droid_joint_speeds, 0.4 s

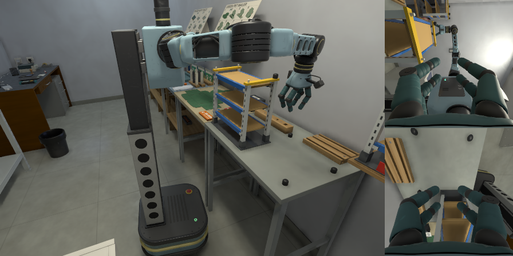R joints 106 59 -110 92 -78 82 20, 503 -305 1046, -1 9 -100, -98 -18 0, 32, tips 18 -25 131, 19 24 131, -19 24 131, -19 -25 131. L joints -35 53 47 123 -28 77 -71, 330 254 1221, 17 -99 -1, -3 -2 100, 31, tips 19 23 131, 19 -23 131, -19 -23 131, -19 23 130. Torso joints 772. Base. Camera -7 -956 1350, 15 87 -47, 98 -19 -3

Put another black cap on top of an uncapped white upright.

[-0.36, 0.29, -0.14, 0.01, -0.21, -0.42, -0.28, 0.71, 0.000, 0.000, 0.000, 0.000, 0.000, 0.000, 0.000, 0.000, 0.000, 0.000, 0.000, 0.000, 0.00, 0.00, 0.00, 0.00, 0.00, 0.00, 0.00, 0.73, 0.000, 0.000, 0.000, 0.000, 0.000, 0.000, 0.000, 0.000, 0.000, 0.000, 0.000, 0.000, 0.001, 0.000, 0.000, 0.000]
